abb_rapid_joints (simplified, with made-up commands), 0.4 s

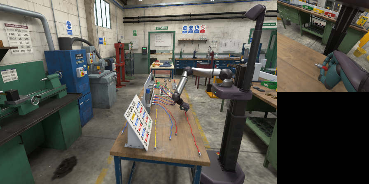R joints 25 89 53 88 112 -92 58, 407 -5 25, 4 -39 -92, -100 -10 0, 1, tips 18 35 106, 18 57 107, 7 45 62, -10 44 55, -22 42 50. Torso joints 881. Base. Camera 627 1512 709, 17 -94 -31, -99 -17 -2
MoveAbsJ [24.8,89.2,53.0,87.9,111.7,-91.9,57.9], v10, fine, tool0;
g_MoveTo 1.5;
Set_thumb [18.2,34.7,105.6];
Set_index [18.4,57.1,107.4];
Set_middle [6.7,45.2,62.3];
Set_ring [-10.0,43.7,55.3];
Set_little [-22.0,42.2,50.3];
Set_torso [880.9];
Set_base [0.0,0.0,0.0];

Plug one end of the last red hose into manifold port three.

MoveAbsJ [22.4,82.1,56.5,89.7,108.9,-98.6,46.4], v200, fine, tool0;
g_MoveTo 0.3;
Set_thumb [19.2,43.3,101.5];
Set_index [20.2,48.5,103.2];
Set_middle [6.7,45.6,61.8];
Set_ring [-10.1,44.1,54.8];
Set_little [-22.2,41.5,50.9];
